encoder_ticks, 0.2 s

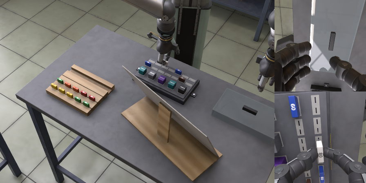R joints 83 29 -113 115 -67 -12 21, 374 -109 937, -8 3 -100, -89 46 8, 2, tips 0 -11 144, 23 77 145, 0 9 145, -23 78 145. L joints 105 33 -124 82 -70 17 -69, 587 278 1055, -6 3 -100, 89 -45 -7, 29, tips 0 24 145, 23 -23 147, 0 -23 147, -23 -23 147. Torso joints 891. Base. Camera 1553 -99 2075, -65 -8 -76, -11 99 -1
2987,2379,767,3359,1280,1906,2290,2,0,-11,144,23,77,145,0,9,145,-23,78,145,3238,2426,641,2982,1251,2238,1258,29,0,24,145,23,-23,147,0,-23,147,-23,-23,147,891,0,0,2048

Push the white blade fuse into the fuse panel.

2985,2377,767,3355,1281,1905,2294,0,0,15,129,23,77,145,0,-28,121,-23,78,145,3238,2426,641,2982,1251,2238,1258,30,0,25,145,23,-23,147,0,-23,147,-23,-23,147,890,0,0,2048
